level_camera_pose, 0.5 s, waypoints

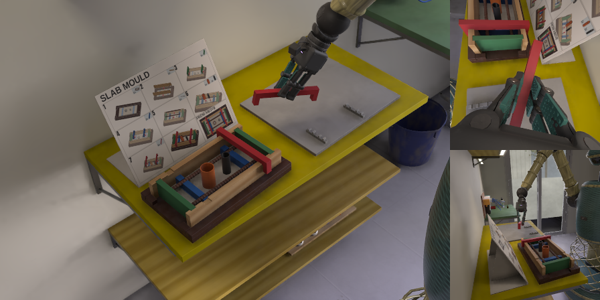R 100 1012 1322, -54 83 -17, -31 0 95, 16. Base. Camera 1141, -5 68 73, 100 7 0
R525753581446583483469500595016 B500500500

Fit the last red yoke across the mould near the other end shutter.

R500741555429568516522500598000
